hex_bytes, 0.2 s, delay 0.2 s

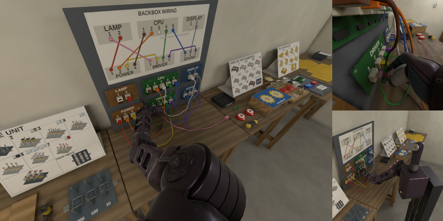R -70 608 658, -25 72 64, 94 2 34, 5, tips 8 29 104, 13 54 106, 6 38 53, -9 36 47, -18 35 42. Base. Head -65 43. Camera 1578, 0 68 73, 100 0 0

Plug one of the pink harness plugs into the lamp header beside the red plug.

8168077FD7FC766826FFF7F57ED8027F4817814800800800800800800800800800800800800800800
